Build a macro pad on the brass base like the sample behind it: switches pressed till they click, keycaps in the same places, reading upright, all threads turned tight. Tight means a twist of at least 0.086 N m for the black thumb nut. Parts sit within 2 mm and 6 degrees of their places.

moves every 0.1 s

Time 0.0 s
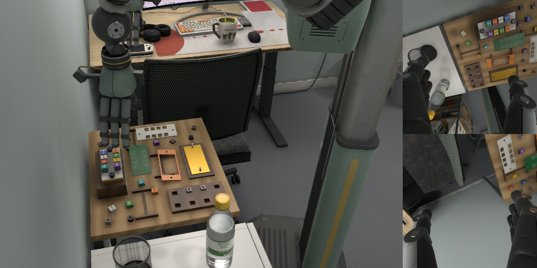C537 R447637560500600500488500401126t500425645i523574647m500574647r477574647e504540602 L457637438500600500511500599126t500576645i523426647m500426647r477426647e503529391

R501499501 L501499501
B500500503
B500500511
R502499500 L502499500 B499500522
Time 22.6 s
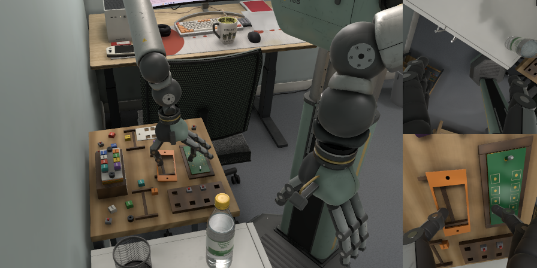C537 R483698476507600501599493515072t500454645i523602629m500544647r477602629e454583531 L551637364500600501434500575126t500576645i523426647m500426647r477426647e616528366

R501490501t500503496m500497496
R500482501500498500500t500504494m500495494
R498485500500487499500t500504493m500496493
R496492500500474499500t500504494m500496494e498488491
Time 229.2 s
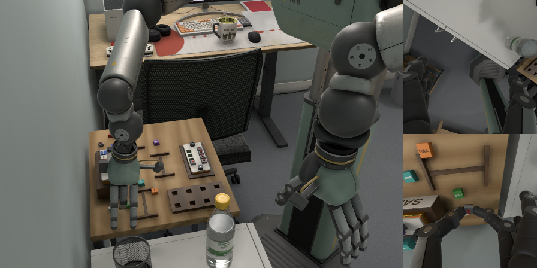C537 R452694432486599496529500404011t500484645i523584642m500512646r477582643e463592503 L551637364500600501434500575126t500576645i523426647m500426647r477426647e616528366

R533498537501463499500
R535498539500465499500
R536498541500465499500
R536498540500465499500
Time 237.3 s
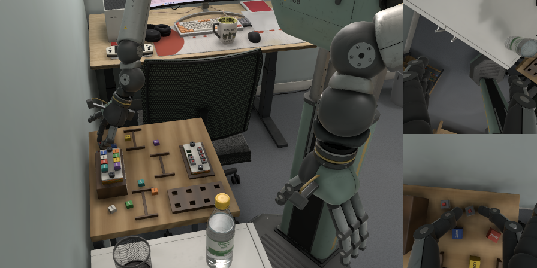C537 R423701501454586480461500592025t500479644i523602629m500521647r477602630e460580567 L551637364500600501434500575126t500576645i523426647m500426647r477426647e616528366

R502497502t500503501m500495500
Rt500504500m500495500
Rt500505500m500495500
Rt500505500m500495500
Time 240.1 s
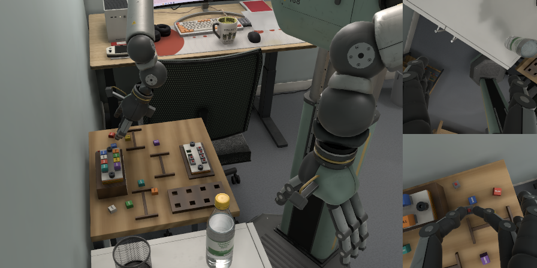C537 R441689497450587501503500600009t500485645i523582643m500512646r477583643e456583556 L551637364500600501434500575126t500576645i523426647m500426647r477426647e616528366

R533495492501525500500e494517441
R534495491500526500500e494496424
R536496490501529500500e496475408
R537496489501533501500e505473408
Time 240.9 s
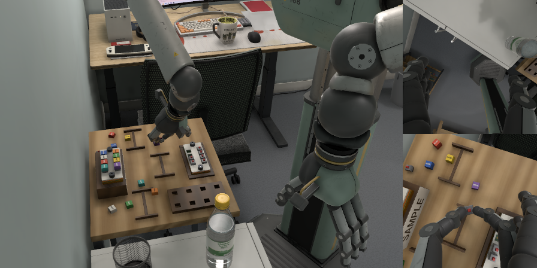C537 R476688488471587541583501556009t500485645i523583643m500512646r477583643e461575497 L551637364500600501434500575126t500576645i523426647m500426647r477426647e616528366

R549510488500536499500e518501467
R540509490500530499500e511507483
R530507494500523499500
R515504498500512499500
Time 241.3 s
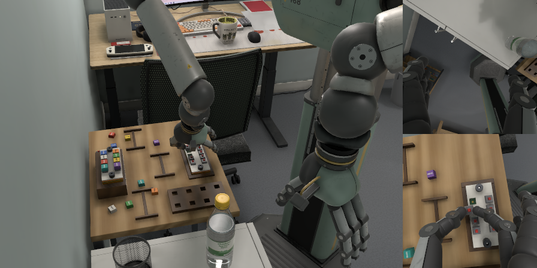C537 R494691484493586550599500514009t500485645i523583643m500512646r477583643e466577488 L551637364500600501434500575126t500576645i523426647m500426647r477426647e616528366

hold
hold
hold
hold
hold
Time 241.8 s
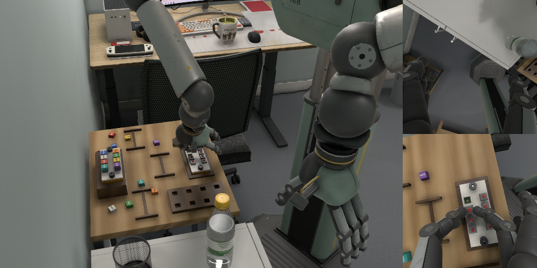C537 R495692484495586550599500511009t500485645i523582643m500512646r477583643e466578488 L551637364500600501434500575126t500576645i523426647m500426647r477426647e616528366

hold
R499500502
hold
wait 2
R501505501
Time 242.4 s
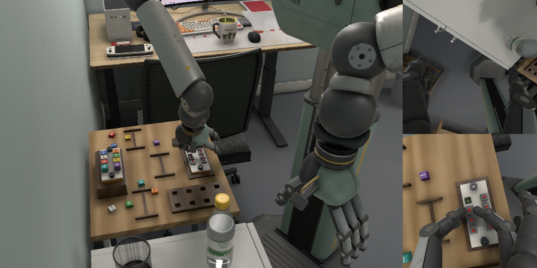C537 R494692484495587550599500511009t500485645i523583643m500512646r477583643e466578489 L551637364500600501434500575126t500576645i523426647m500426647r477426647e616528366

R501510501499500501500
R500511501
R500509501
R500507501
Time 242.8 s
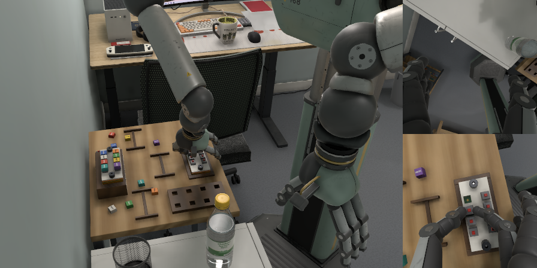C537 R494696484494587549599500511009t500485645i523582643m500512646r477583643e467581488 L551637364500600501434500575126t500576645i523426647m500426647r477426647e616528366

R500504501
R500502501
hold
hold
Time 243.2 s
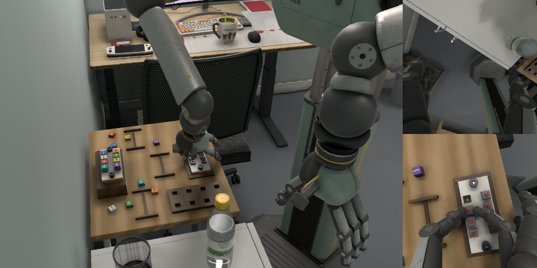C537 R494697484494587549599500511009t500485645i523583643m500512646r477583643e468582488 L551637364500600501434500575126t500576645i523426647m500426647r477426647e616528366

hold
Rt500503499m500496499
Rt500500499m500499500
Rt500499500m500501500
R500501501500500500500
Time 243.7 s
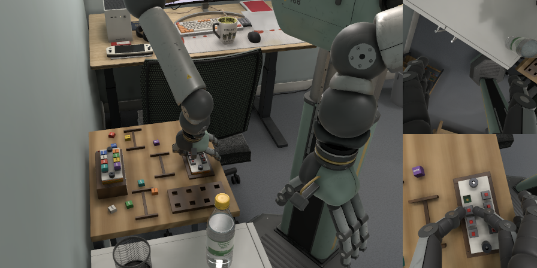C537 R494697484494587549599500511011t500484645i523583643m500512646r477583643e468582488 L551637364500600501434500575126t500576645i523426647m500426647r477426647e616528366

Rt500499500m500502500
Rt500499500
Rt500497500m500504501
Rm500505501
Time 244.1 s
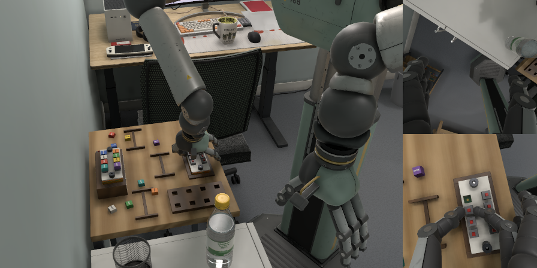C537 R494698484494587550599500511013t500483645i523583643m500513645r477583643e468582488 L551637364500600501434500575126t500576645i523426647m500426647r477426647e616528366

Rt500499500
Rm500505501
hold
Rm500505502
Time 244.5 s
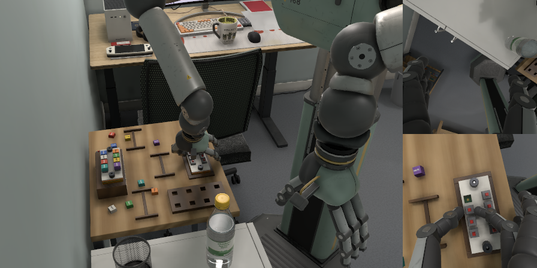C537 R494698484494587550599500511016t500481645i523583643m500514645r477583643e468582488 L551637364500600501434500575126t500576645i523426647m500426647r477426647e616528366

Rm500505502
hold
Rm500506502
R501496502t500497500i500506497m500510502r500506497
R501487502t500493500i500511493m500515502r500512493
R493482504500498500500t500490500i500513492m500513501r500515490
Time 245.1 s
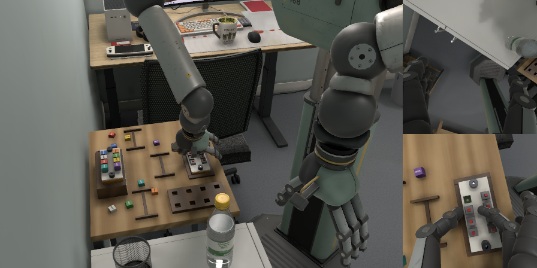C537 R494695484494587550599500511026t500479645i523587640m500523647r477588640e467580488 L551637364500600501434500575126t500576645i523426647m500426647r477426647e616528366

R478485507499495500500t500488500i500512492m500509500r500513491
R465491511499487499500t500488499i500509494m500508499r500509493
R457496514498476497500t500487499i500507495m500508499
R452499515498469497500r500503498e490481515
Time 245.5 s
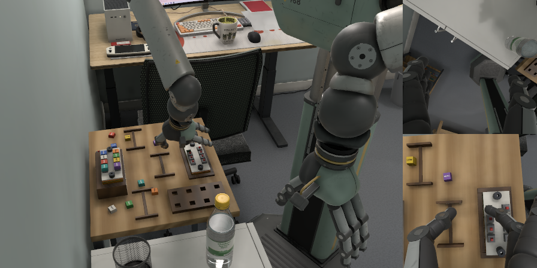C537 R481691487486588546595499531050t500466645i523601631m500534647r477601631e462573494 L551637364500600501434500575126t500576645i523426647m500426647r477426647e616528366

R449499516498470497500t500494500i500502498e487487525
R448499516498472498500i500502498e484491536
R448499517499473497500m500501500e483499547
R449499516499471497500i500503497r500502498e485504554
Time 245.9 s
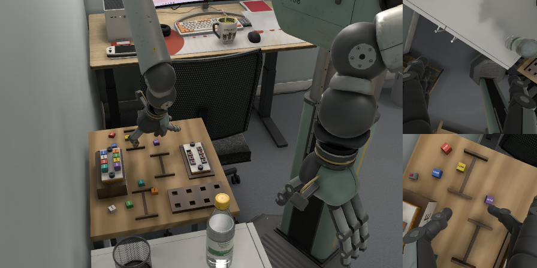C537 R458691493473590535573496568059t500461645i523600631m500538647r477601631e456569509 L551637364500600501434500575126t500576645i523426647m500426647r477426647e616528366

R450500517500467497500r500502498e487506562
R451500513500471497500e493508557
R449500509500481498500e498511546
R453501503500491499500e501515530
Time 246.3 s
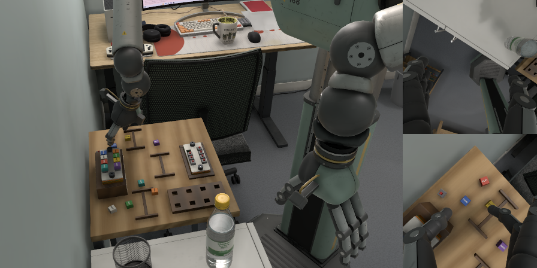C537 R435691498466591522541493591059t500461645i523601631m500538647r477601631e452572533 L551637364500600501434500575126t500576645i523426647m500426647r477426647e616528366

R460502498
R474502496
R490500497499499501500
R500499499
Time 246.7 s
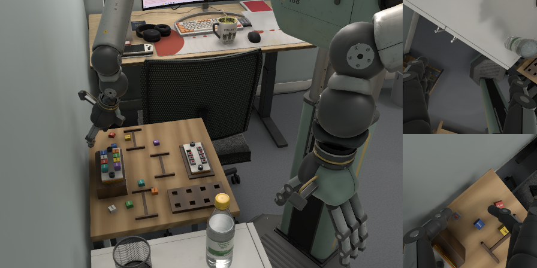C537 R423693497465591521538493592059t500461645i523601631m500538647r477601631e453575536 L550637364500600501434500575126t500576645i523426647m500426647r477426647e616528366

hold
hold
hold
hold
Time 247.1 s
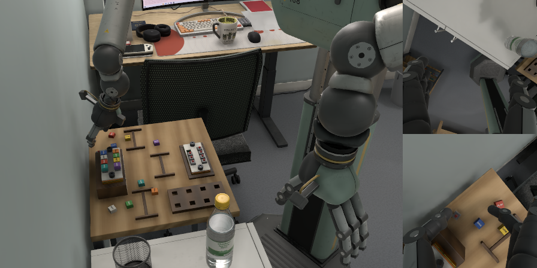C537 R423692497465591521538494592059t500461645i523601631m500538647r477601631e453575536 L551637364500600501434500575126t500576645i523426647m500426647r477426647e616528366

hold
hold
hold
R503506500
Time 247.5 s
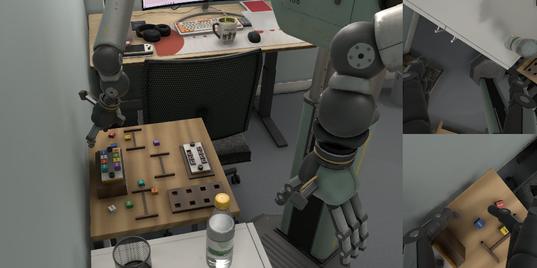C537 R423693497465591521538494592059t500461645i523601631m500538647r477601631e453575536 L551637364500600501434500575126t500576645i523426647m500426647r477426647e616528366

R503512500
R503513500
R502511499
R501507500
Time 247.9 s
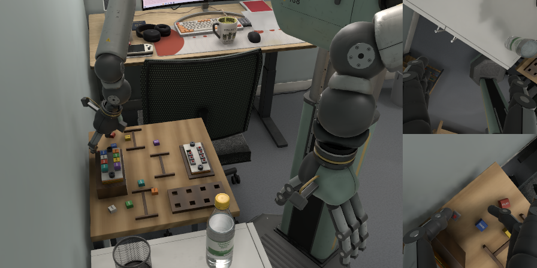C537 R424698496465591521538494592059t500461645i523601631m500538647r477601631e453578533 L551637364500600501434500575126t500576645i523426647m500426647r477426647e616528366

R501504501
hold
R500500501
hold
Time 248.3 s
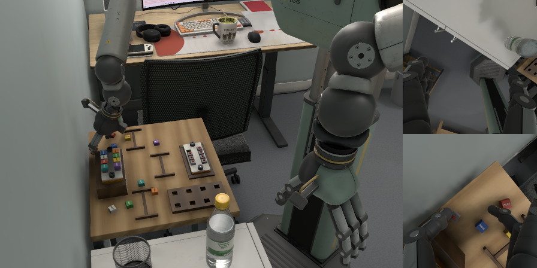C537 R424699497465591521538494592059t500461645i523601631m500538647r477601631e453579533 L551637364500600501434500575126t500576645i523426647m500426647r477426647e616528366

hold
R507499502
R513499504
R515499505
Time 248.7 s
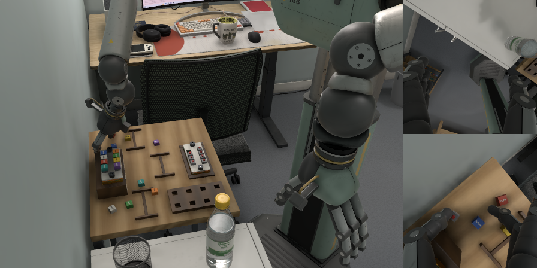C537 R427699497465591521538494592059t500461645i523601631m500538647r477601631e453579534 L551637364500600501434500575126t500576645i523426647m500426647r477426647e616528366

R515499505
R515500504
R513500503
R508499502
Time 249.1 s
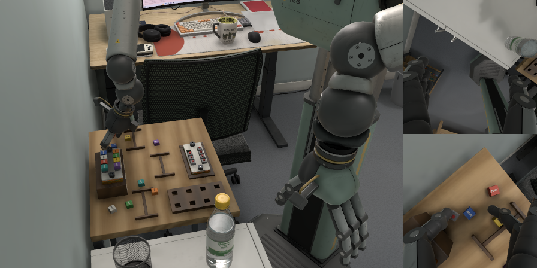C537 R433699499464591521538494592059t500461645i523601631m500538647r477601631e453579536 L551637364500600501434500575126t500576645i523426647m500426647r477426647e616528366

hold
hold
hold
R501490501t500503500i500502498m500497500r500502498
R501481501500502500500t500507500m500493500
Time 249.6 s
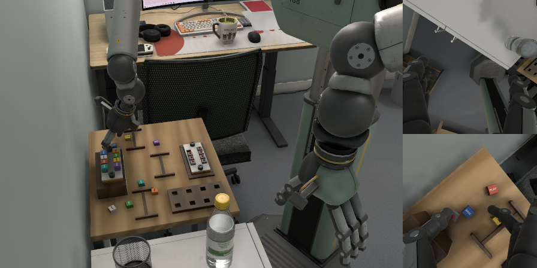C537 R433698499465591521538494592059t500461645i523600631m500537647r477601631e453579536 L551637364500600501434500575126t500576645i523426647m500426647r477426647e616528366

R500478498499509499500t500510500m500490500
R500480495498517497500t500512500m500488500
R498483491496526497500t500512500m500489500
R497488489494534497500t500508498i500502498m500489497r500501499
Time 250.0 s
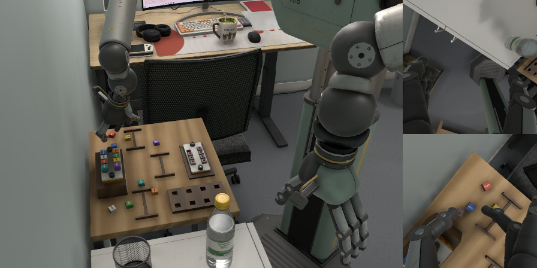C537 R432689497473593525559496581036t500472645i523600632m500525647r477600631e453576536 L551637364500600501434500575126t500576645i523426647m500426647r477426647e616528366

R498498489493538497500t500501500i500503497m500499500r500502498
R498507490493536498500t500501500m500499500
R499512491494530499500t500505499i500503497m500493499e502510487
R499512494495522500500t500516495i500500499m500477491r500499500
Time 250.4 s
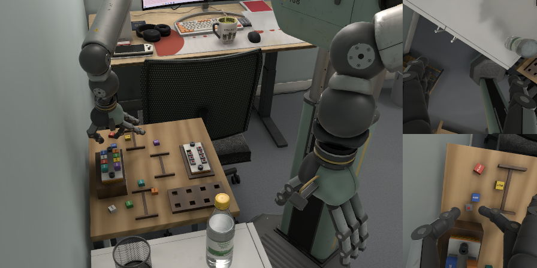C537 R432691492490596526591499540027t500476644i523599632m500521646r477599632e453579531 L551637364500600501434500575126t500576645i523426647m500426647r477426647e616528366

R500507497497512500500t500501501i500503497m500500501r500503497
R500502500i500502498
Ri500506495r500507494
Rt500497501
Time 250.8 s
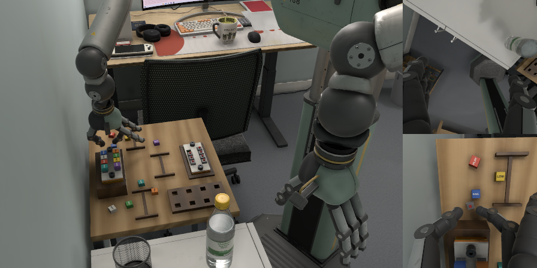C537 R431694491493597524595500530023t500479645i523598634m500519646r477599633e453581531 L551637364500600501434500575126t500576645i523426647m500426647r477426647e616528366

Ri500506495r500504496
Ri500502498r500501499
R501503500501501500500i500501499
R502511500501502501500
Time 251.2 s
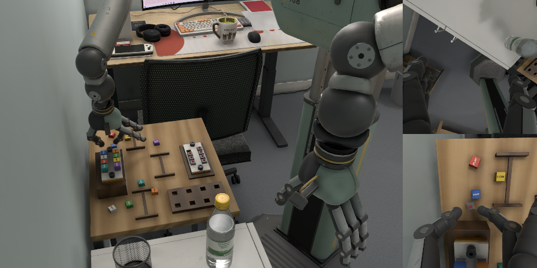C537 R431694491493597525595500530025t500478645i523601631m500520647r477603629e454581530 L551637364500600501434500575126t500576645i523426647m500426647r477426647e616528366

R502515501i500502498
R501515501
R500511501
R501507501
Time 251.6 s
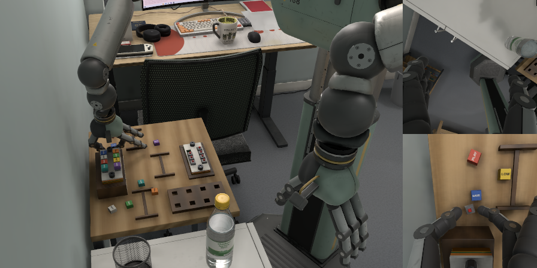C537 R432701491492596525596500529025t500478645i523601631m500520647r477602629e455585528 L551637364500600501434500575126t500576645i523426647m500426647r477426647e616528366

R501503501
R501501500
hold
Rm500501500
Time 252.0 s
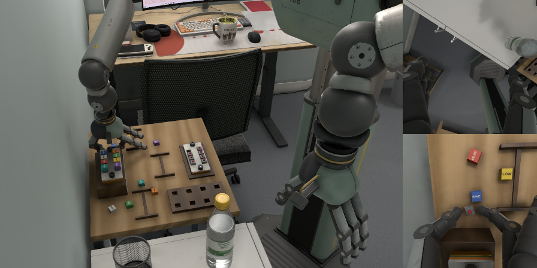C537 R432701491492596525596500529025t500478645i523601631m500520647r477602629e455585527 L551637364500600501434500575126t500576645i523426647m500426647r477426647e616528366

Rt500499500
R501500500t500503500i500502498m500496500
R501498500t500505500m500495500
hold
R501498501t500505500m500495500
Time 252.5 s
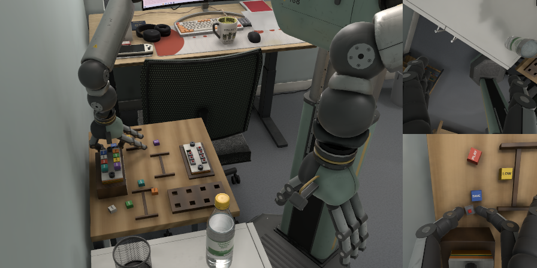C537 R432701491492596525596500529017t500482645i523600631m500516647r477602629e455585527 L551637364500600501434500575126t500576645i523426647m500426647r477426647e616528366

Rt500505500m500495500
Rt500505500m500495500
Rt500502500m500498500
Rt500503499i500502498m500495498r500499501
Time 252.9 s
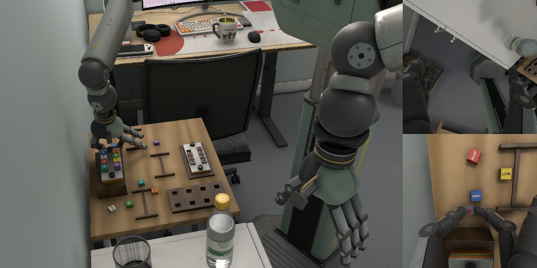C537 R432701491492596525596500529012t500484645i523600632m500514647r477602629e455585528 L551637364500600501434500575126t500576645i523426647m500426647r477426647e616528366

Rt500505498i500498501m500491496r500495504
Ri500496503r500494505
Rt500506498i500495504m500491497r500494505
Ri500497502r500494505
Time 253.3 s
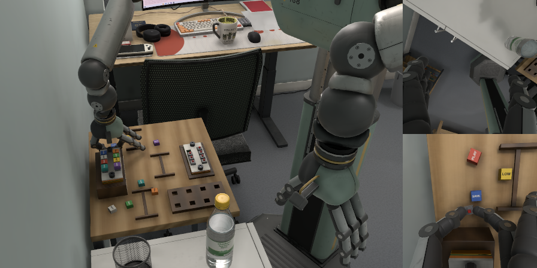C537 R432701491492596525596500529010t500485645i523592638m500512646r477597634e455585528 L551637364500600501434500575126t500576645i523426647m500426647r477426647e616528366

Ri500499501r500494505
R501494501r500494504
R501485501i500501499r500497502
R509479500500501500500
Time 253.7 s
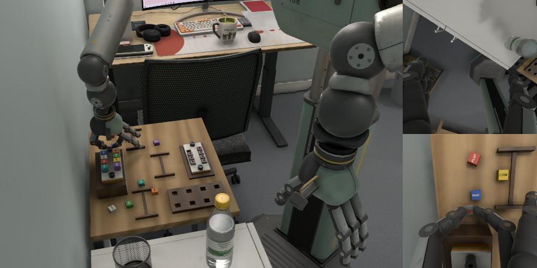C537 R432697491492596525596500529010t500485645i523591639m500512647r477591639e454583529 L551637364500600501434500575126t500576645i523426647m500426647r477426647e616528366

R523478500500502500500r500497502
R537479499500503500500i500498501e497487505
R547482499500503500500i500496502e497484500
R552487499500504499500e498486493
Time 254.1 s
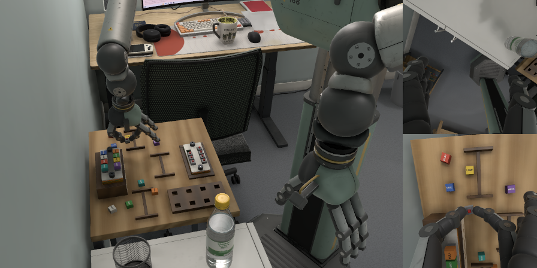C537 R449689491493597525597501525010t500485645i523588640m500512647r477588640e453577532 L551637364500600501434500575126t500576645i523426647m500426647r477426647e616528366

R554492499500504499500i500496502e499490490
R555497498500504499500i500495502e500493483
R556501499501505500500e501500481
R554504499500505500500e503508480
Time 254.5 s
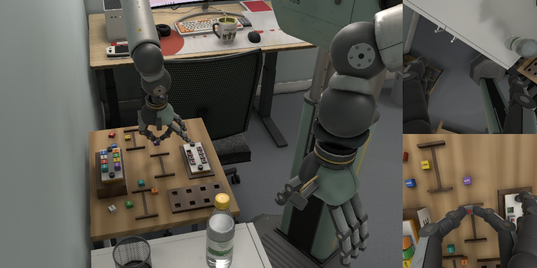C537 R472688490495597526598501518010t500485645i523583642m500512647r477588641e453575527 L551637364500600501434500575126t500576645i523426647m500426647r477426647e616528366

R554509499500504499500
R550510499500503499500
R541509499500503499500
R526506500500502500500
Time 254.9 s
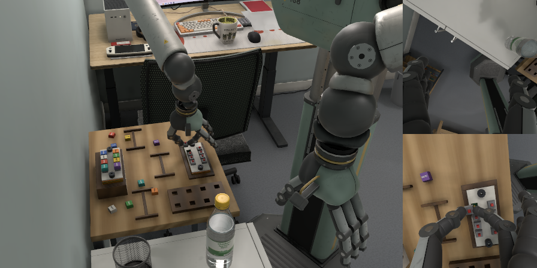C537 R492692489497597526599500513010t500485645i523582642m500512647r477588641e455581518 L551637364500600501434500575126t500576645i523426647m500426647r477426647e616528366

R512503501
hold
hold
hold
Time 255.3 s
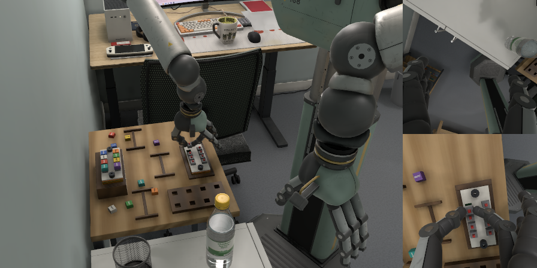C537 R493692489497597526599500513010t500485645i523582642m500512647r477588641e456583517 L551637364500600501434500575126t500576645i523426647m500426647r477426647e616528366

hold
hold
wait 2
R499507501
R498513500
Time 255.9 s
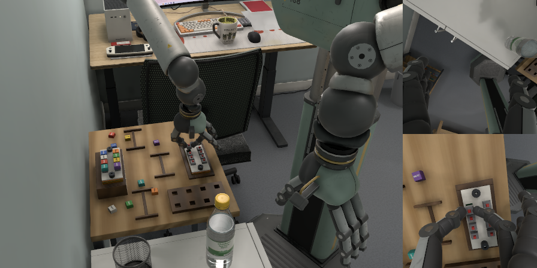C537 R493694489497597526599500513010t500485645i523582642m500512647r477588641e456583517 L551637364500600501434500575126t500576645i523426647m500426647r477426647e616528366

R499512500
R500508501
hold
hold
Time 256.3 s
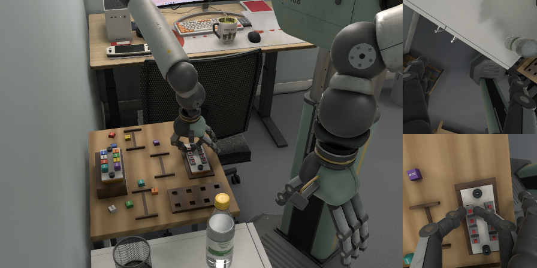C537 R493697489496597526599500513010t500486645i523582642m500513647r477588641e457585516 L551637364500600501434500575126t500576645i523426647m500426647r477426647e616528366

hold
hold
R500501501t500504498m500494498
Rt500501499m500498499
Rt500499500m500501500
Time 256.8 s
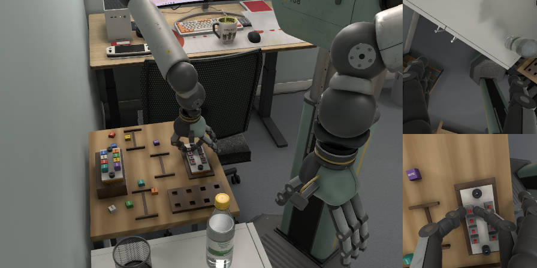C537 R493697489497597526599500513010t500485645i523582642m500512646r477588641e457586516 L551637364500600501434500575126t500576645i523426647m500426647r477426647e616528366

hold
Rt500499500m500501500
Rt500499500m500502500
Rt500497500m500503501
